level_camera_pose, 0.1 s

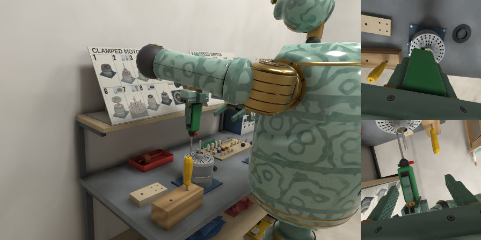R 196 258 1017, -72 36 -59, 63 0 -77, 85. L 64 271 974, 0 100 0, 77 1 64, 42. Base. Camera 548, 1 27 96, 100 -5 0
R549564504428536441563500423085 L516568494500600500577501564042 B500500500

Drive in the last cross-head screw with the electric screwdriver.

L516570494500600499577501564032
